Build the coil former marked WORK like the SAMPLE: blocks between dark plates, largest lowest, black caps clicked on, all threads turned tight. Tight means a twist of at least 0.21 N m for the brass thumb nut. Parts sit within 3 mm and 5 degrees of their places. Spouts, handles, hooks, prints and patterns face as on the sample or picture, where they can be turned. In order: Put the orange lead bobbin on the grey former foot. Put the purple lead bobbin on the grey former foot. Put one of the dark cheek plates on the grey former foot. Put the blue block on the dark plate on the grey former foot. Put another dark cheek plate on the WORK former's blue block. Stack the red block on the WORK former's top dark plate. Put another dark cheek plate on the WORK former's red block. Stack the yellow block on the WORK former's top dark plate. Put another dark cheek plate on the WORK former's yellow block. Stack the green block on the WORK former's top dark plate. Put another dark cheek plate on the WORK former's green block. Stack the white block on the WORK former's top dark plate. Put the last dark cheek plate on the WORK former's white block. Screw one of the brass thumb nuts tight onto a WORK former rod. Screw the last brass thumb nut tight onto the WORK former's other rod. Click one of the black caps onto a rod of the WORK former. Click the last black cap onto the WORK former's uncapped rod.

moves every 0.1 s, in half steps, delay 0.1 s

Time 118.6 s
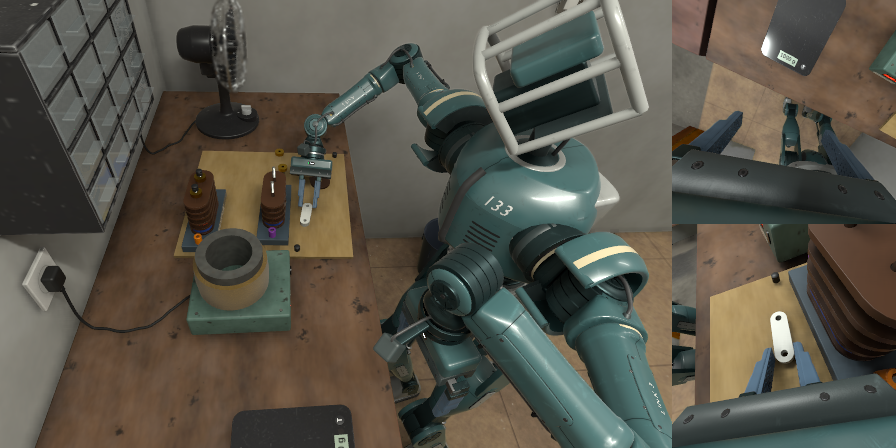C546 R495708462494571430400500509025e559633529 L540645317500600500470500595110e589618268

hold
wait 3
R498480501e515506501
R498456501500498500500
R494428500500496500500
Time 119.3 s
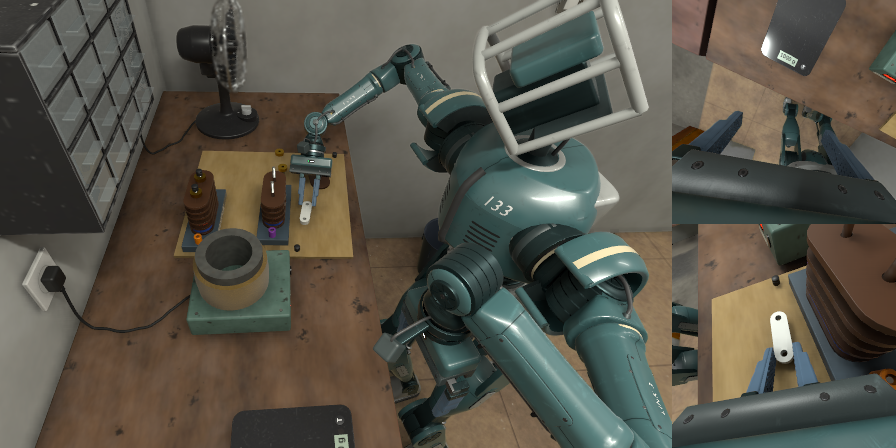C546 R495703462494571430400500509024e561634529 L540645317500600500470500595110e589618268

R489406499500494500500
R487394498500494500500
R485390499500494500500
R478390499500492500500
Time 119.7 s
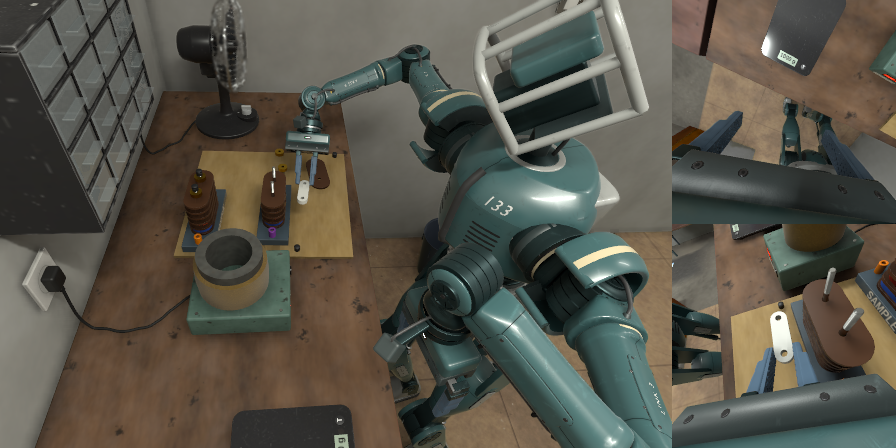C546 R492681462496571430400500505024e563633529 L540645317500600500470500595110e589618268

R466400499500492500500
R439432495500492500500
R420468493500492500500
R429500495
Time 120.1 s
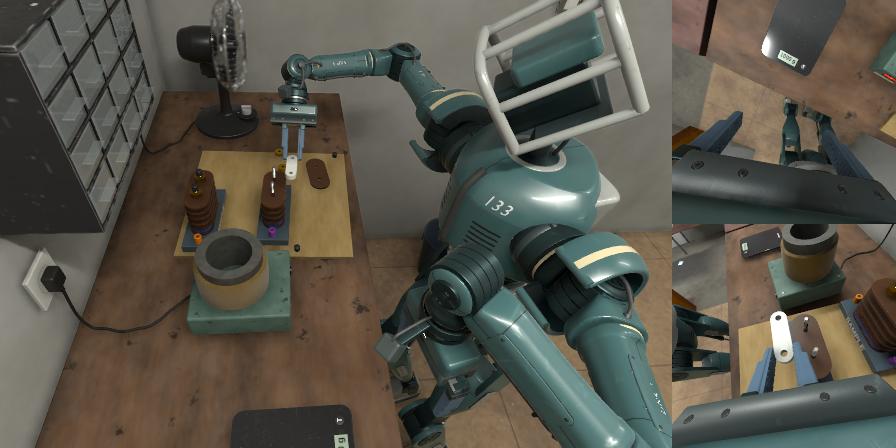C546 R478666461501571430400500498024e550632527 L540645317500600500470500595110e589618268

R453518497498498501500
R477516499
hold
hold
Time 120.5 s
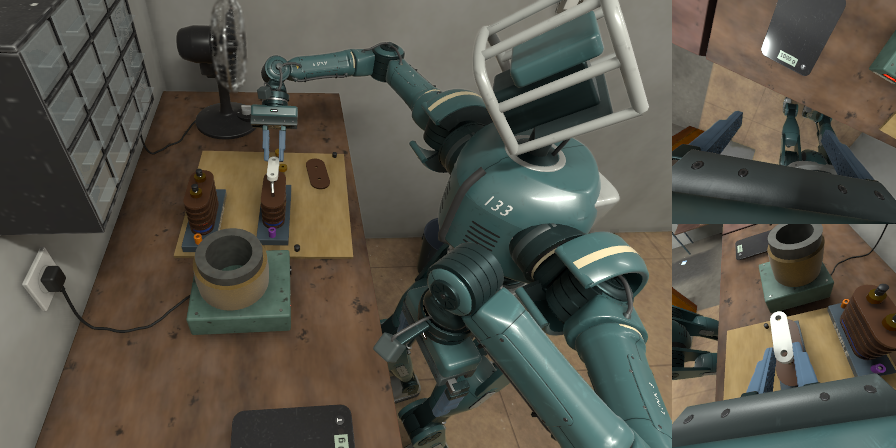C546 R473669461502570429400500498024e544631525 L540645317500600500470500595110e589618268

hold
R500512500502500499500
R500524500
R500538500
R500546500
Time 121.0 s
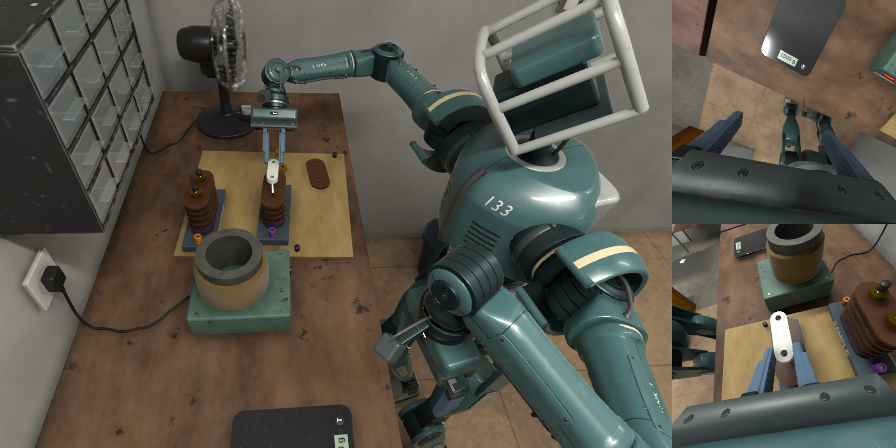C546 R473672461502571430400500498024e543631525 L540645317500600500470500595110e589618268

R500544500
R498532501
R500518500
hold
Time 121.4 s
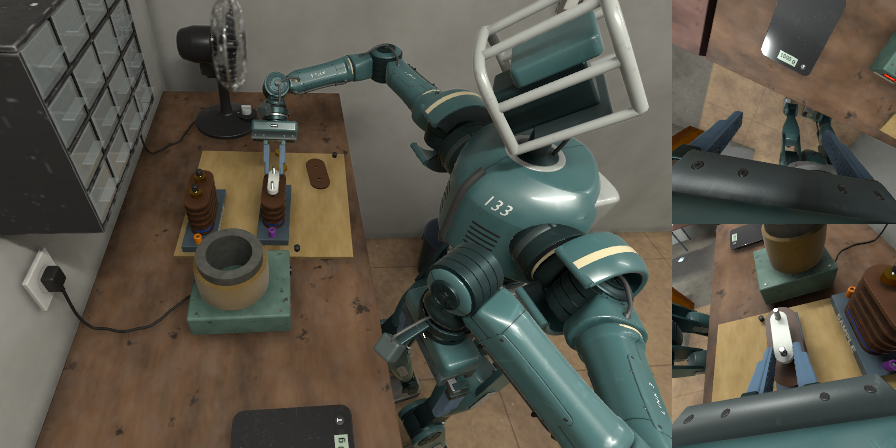C546 R473681461502571430400500498024e543632524 L540645317500600500470500595110e589618268

R500500500
hold
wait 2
R500504500
R500510500
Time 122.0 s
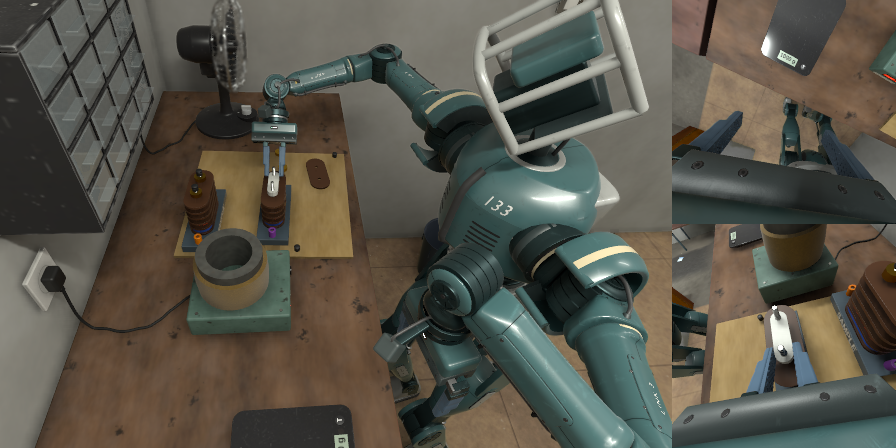C546 R473681461502571430400500498024e543632524 L540645317500600500470500595110e589618268

R500512500
R500512500500500500513
hold
hold
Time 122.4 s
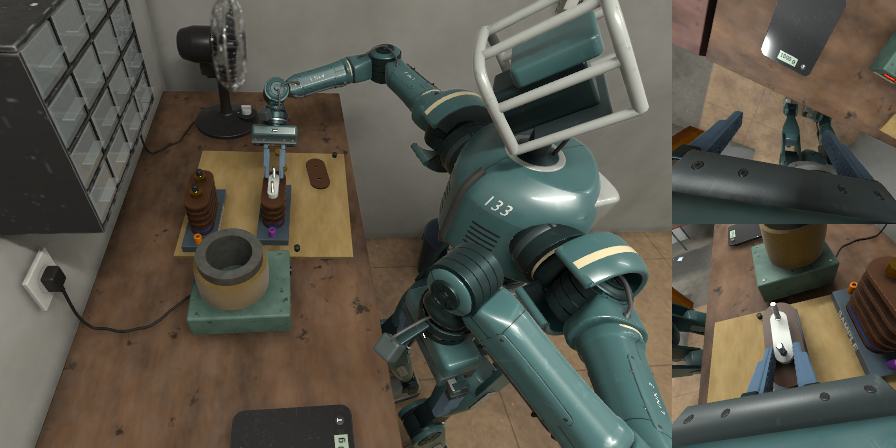C546 R473683461502571430400500498032e543632524 L540645317500600500470500595110e589618268

hold
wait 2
R501484504
R502468512503498501500
R513462538509494501500
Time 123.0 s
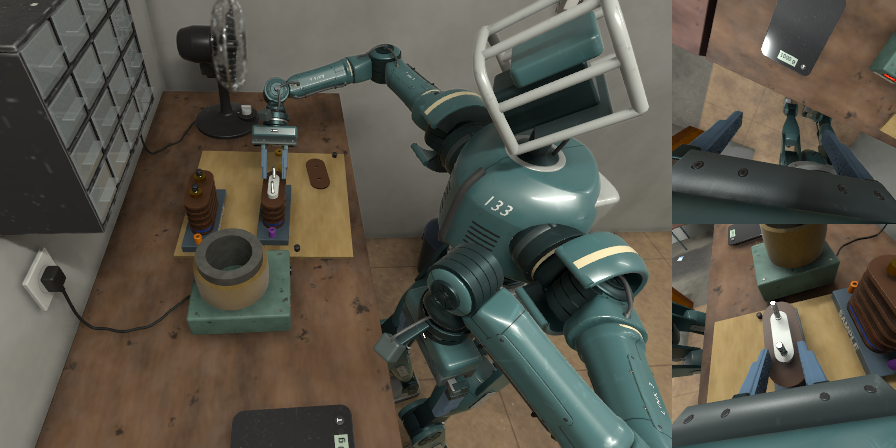C546 R473681461502571430400500498037e543632525 L540645317500600500470500595110e589618268

R524470566513492502534
R538502580516492503500
R547534583515490501500e549508515 Le500498500
R550554580515490499500
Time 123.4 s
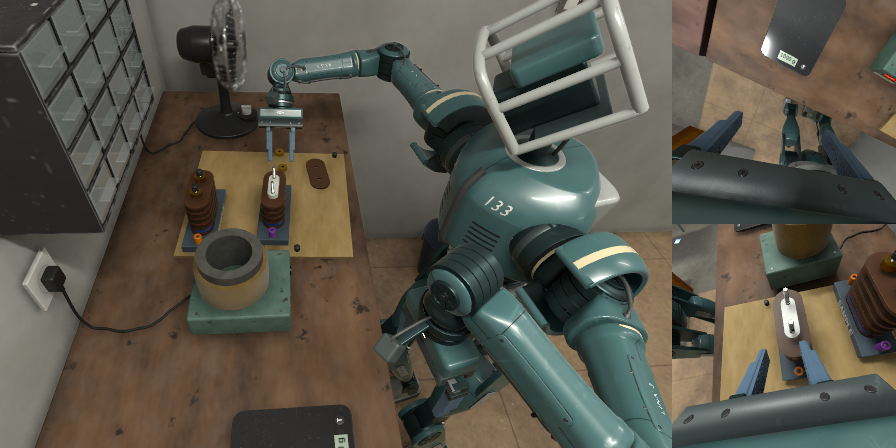C546 R480678475504578438400499492052e552632527 L540645317500600500470500595110e589618268

R549560576513492502500
R551564576513492502500
R550562574513492502500
R548560574513492500500
